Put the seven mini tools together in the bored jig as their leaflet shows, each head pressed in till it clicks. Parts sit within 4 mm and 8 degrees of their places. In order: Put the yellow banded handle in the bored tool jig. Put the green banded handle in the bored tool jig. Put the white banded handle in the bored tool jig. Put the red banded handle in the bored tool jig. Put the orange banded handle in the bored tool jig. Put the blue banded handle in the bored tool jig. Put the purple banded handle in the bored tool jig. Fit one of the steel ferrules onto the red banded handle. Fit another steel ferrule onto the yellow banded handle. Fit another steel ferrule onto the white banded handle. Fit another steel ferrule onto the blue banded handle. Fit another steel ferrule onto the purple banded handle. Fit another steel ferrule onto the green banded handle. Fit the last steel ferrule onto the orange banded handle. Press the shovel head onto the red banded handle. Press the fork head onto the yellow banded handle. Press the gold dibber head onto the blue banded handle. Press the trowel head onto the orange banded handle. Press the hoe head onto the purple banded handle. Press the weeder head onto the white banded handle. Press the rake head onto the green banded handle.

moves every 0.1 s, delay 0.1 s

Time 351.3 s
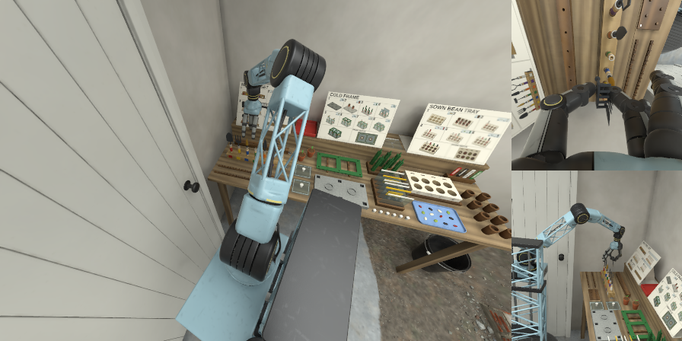C549 R498658474499600497473496404000t500487675i530599675m500509678r470595676e529543374 E437549

R506516485
R501510495
R500506498
hold
R500501499
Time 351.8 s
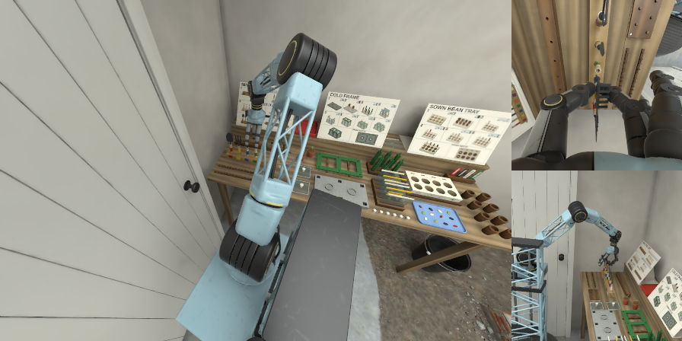C549 R502665464499600495473495404000t500487675i530599675m500509678r470595676e532541370 E437549

hold
hold
hold
R501502499497500502500
R502505499494499504500
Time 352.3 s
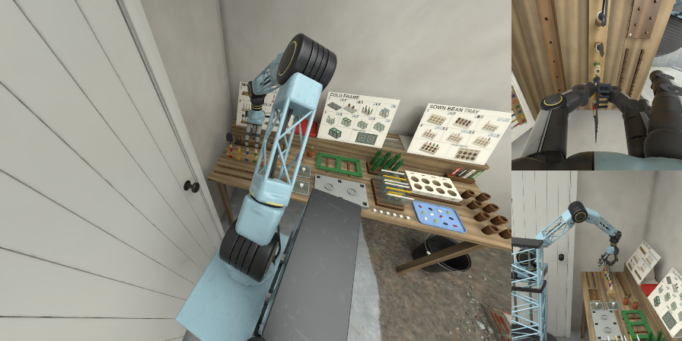C549 R502665464499600495473495404000t500487675i530599675m500509678r470595676e532541370 E437549

R503512501495500503500
R502516501497500501500
R499513500
R500509499
R500507499
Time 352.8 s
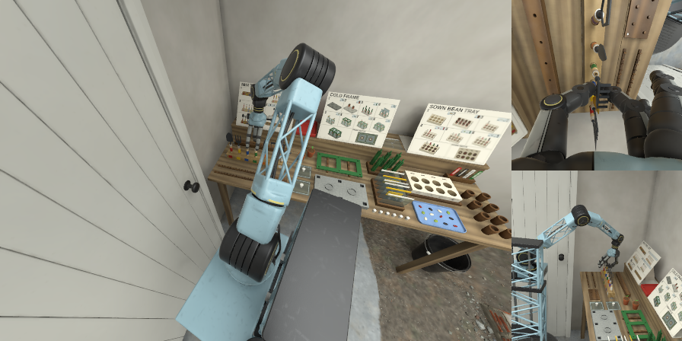C549 R502671464495599488474487404000t500487675i530599675m500509678r470595676e535547375 E437549

R500507500
R500508500
R500508500
hold
hold
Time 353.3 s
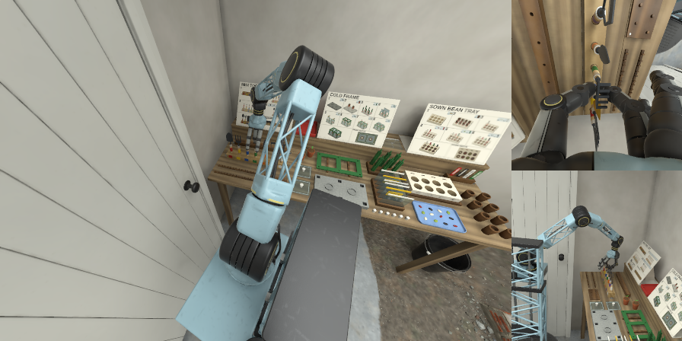C549 R502675464495599488474487404000t500487675i530599675m500509678r470595676e535548377 E437549

R500503499
hold
Rt500506498i500499500m500491496
Rt500502499m500497499
Rt500499500i500501500m500501500
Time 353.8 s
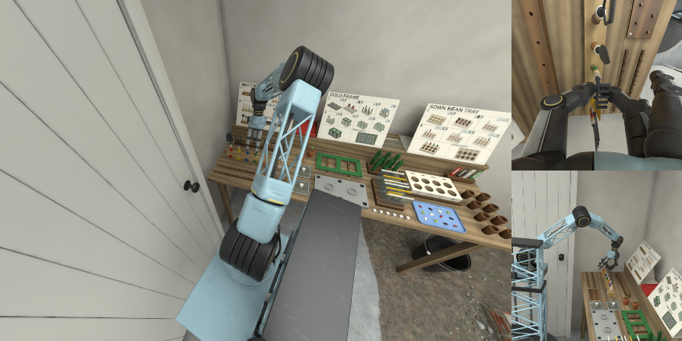C549 R502675464495599488474487404000t500487675i530597675m500509678r470595676e535549377 E437549

Ri500501500
Rt500499500
Rt500499500m500501500
Rt500497500m500503500
Rt500492500i500508495m500509500r500510495
Rt500489500i500514491m500512500r500519489
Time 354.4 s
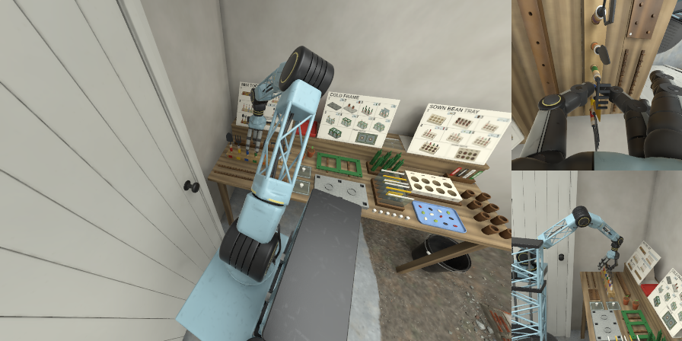C549 R502675464495599488474487404006t500484676i530599675m500512678r470595676e535549377 E437549

R500500500t500490500i500519487m500511500r500520488
Rt500494500i500516489r500518488
Rt500498500i500512491r500511492
R500499499i500507494r500507494
R499495497r500504497
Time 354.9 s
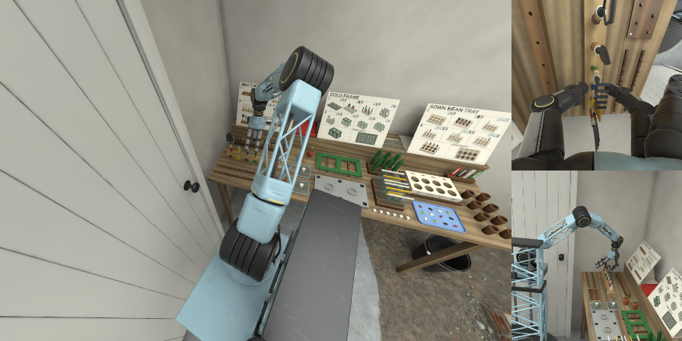C549 R502676464495599488474487404028t500473676i530622659m500525678r470621660e535549377 E437549

R499489495i500504497
R499479495
R499472497i500503497
R499475499
R500483500e503496495
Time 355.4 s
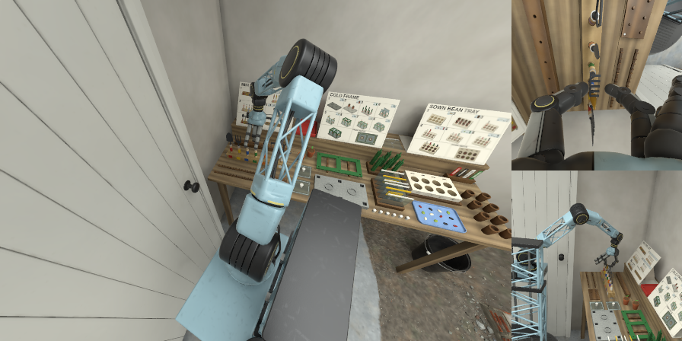C549 R502666462495599489474488404028t500473676i530624657m500525678r470624657e534544373 E437549

R501491500e504499497
R501496500e501500499
hold
R499499500
hold
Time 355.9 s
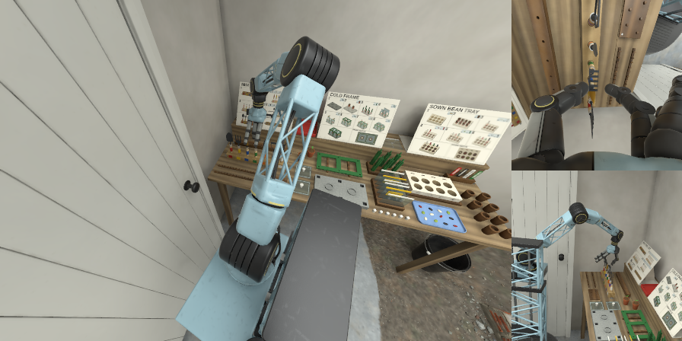C549 R502662462495599488474487404028t500473676i530625657m500525678r470624657e535543371 E437549

hold
Rt500502500m500499500
Rt500505500m500496500
hold
Rt500505500m500496500
Rt500505500m500496500
Rt500505500m500496500
Rt500505500m500496500
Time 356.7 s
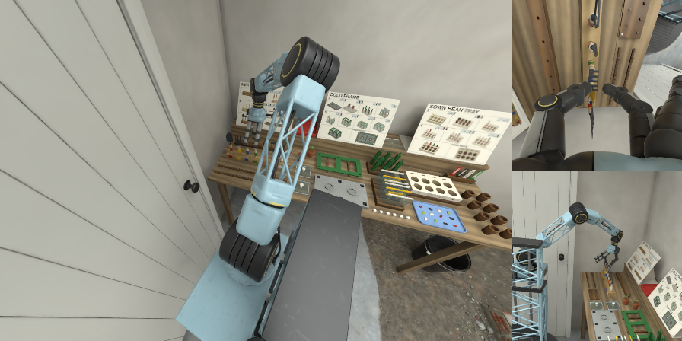C549 R502662462495599488474487404017t500479676i530625657m500520678r470624657e535543371 E437549

Rt500505500m500496500
Rt500505500m500496500
Rt500505500m500496500
Rt500505500m500496500
Rt500505500m500496500
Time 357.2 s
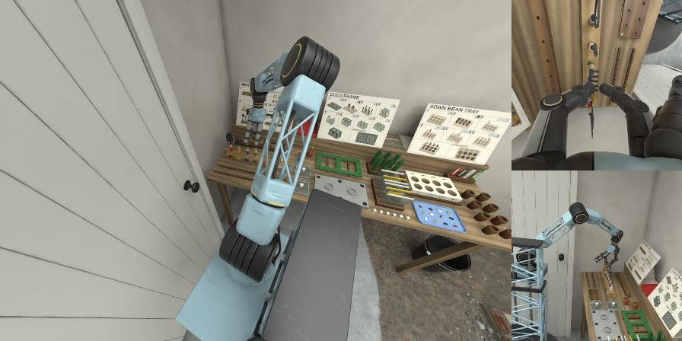C549 R502662462495599488474487404005t500486676i530625657m500514678r470624657e535543371 E437549

R500500500m500496500
R501503501501501499500m500495500
R502506502502501498500m500499500
R501507501t500504499i500496503m500495498r500498502
R500506500i500493506r500495504
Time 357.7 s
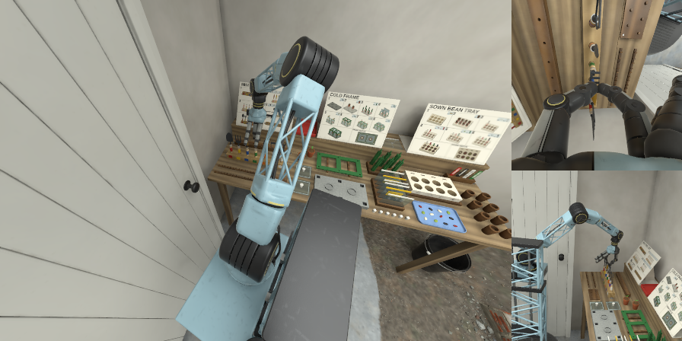C549 R502664463496599490473489404000t500490676i530625657m500510679r470624657e534543371 E437549

R500506499i500493506m500495498r500495505
R500508499t500507497i500494505m500489495r500496504
R500511499t500516492i500493505m500474487r500494505
R499512499t500525486i500492506m500462477r500494505
R499513498t500525486i500492505m500460476r500494505
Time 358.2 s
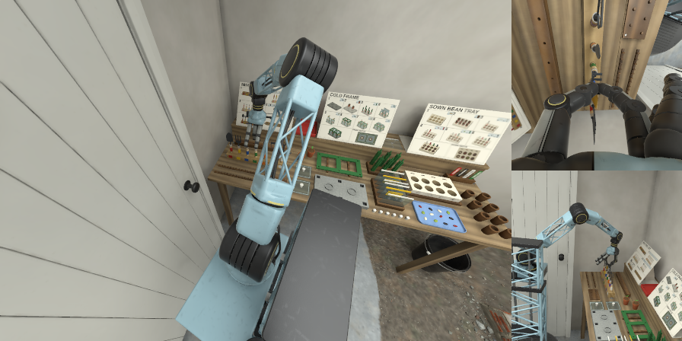C549 R502666463497599490473490404000t500492675i530615665m500511678r470618663e534544372 E437549

R499513498i500492505r500496503
R500510499i500492505r500496503
Ri500492505m500460475r500496502
Ri500492504r500497502
hold
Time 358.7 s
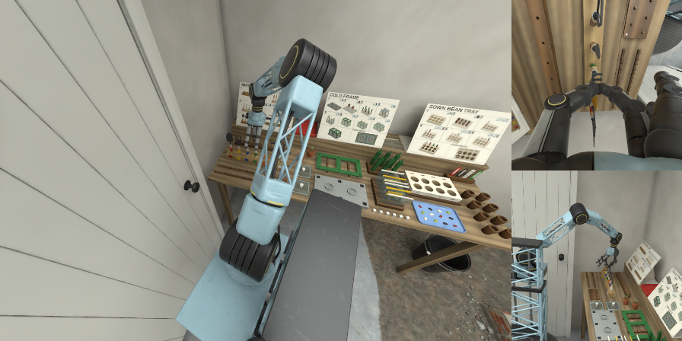C549 R502668463497600491473490404000t500492675i530603673m500512679r470609669e534544373 E437549

R500509499r500495503
R500503499i500497501r500497502
R500495499t500524486m500461476r500499501
R501481499500500500500t500512492i500506497m500474485r500505496
R502466497501500499500t500489499i500517491m500502496r500513490
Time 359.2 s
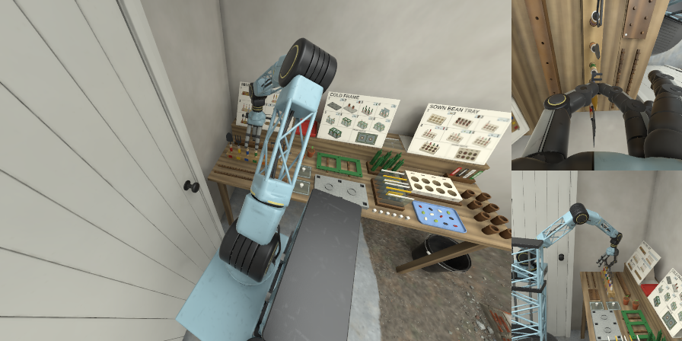C549 R502667462497599490473490404000t500492675i530596676m500511679r470606671e534544372 E437549

R505454490503500499500t500476500i500522487m500522499r500511492
R508449483505500499500t500476501i500519487m500528501r500513490
R512451476506500499500t500478501i500513490m500522502r500509492
R513458474505500498500i500508493m500509501
R511472480t500494500
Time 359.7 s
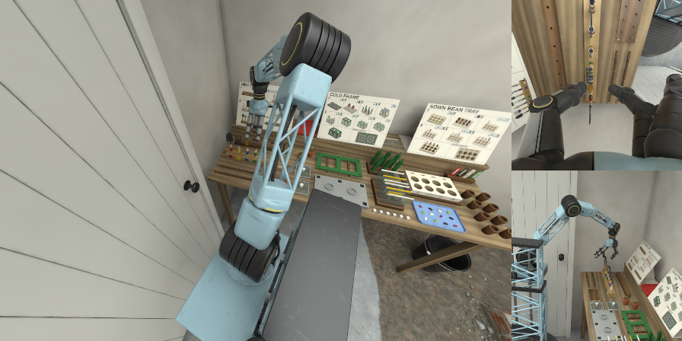C549 R505644456499600498473497404042t500469676i530621661m500534678r470621660e531529355 E437549

R507484487501499500500
R504494494i500503497
hold
hold
hold
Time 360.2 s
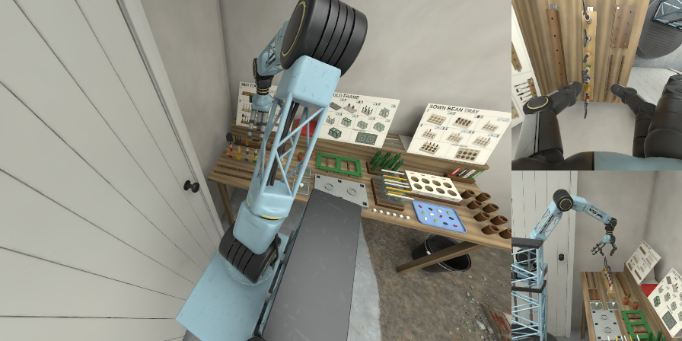C549 R509636450500600501473501404050t500463676i530622660m500536678r470625657e530522345 E437549

Ri500504496
hold
hold
Ri500503497
hold
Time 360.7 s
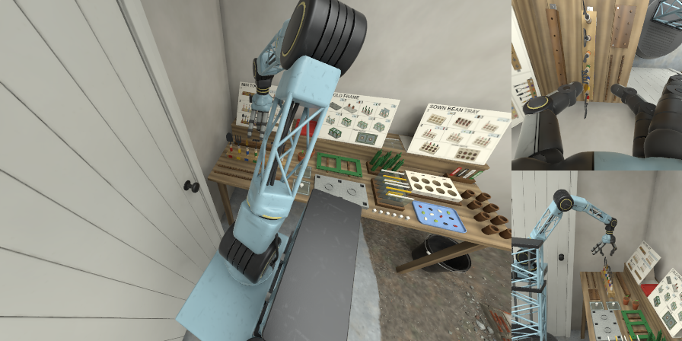C549 R509636450500600500473500404050t500463676i530622660m500536678r470625657e530522345 E437549

Ri500503497
hold
hold
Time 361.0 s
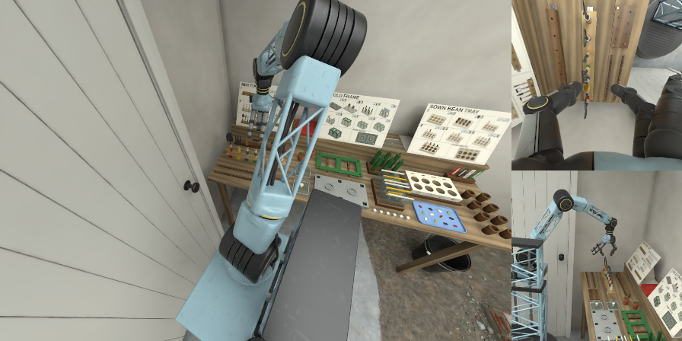C549 R509636450500600500473500404050t500463676i530621660m500536678r470625657e530522345 E437549

Ri500503497
hold
hold
Ri500503497
hold
Ri500503497
Ri500503497
Ri500503497
Ri500503497
hold
Ri500505496
hold
Ri500505496
Ri500505496
Ri500504496
hold
Ri500504496
done
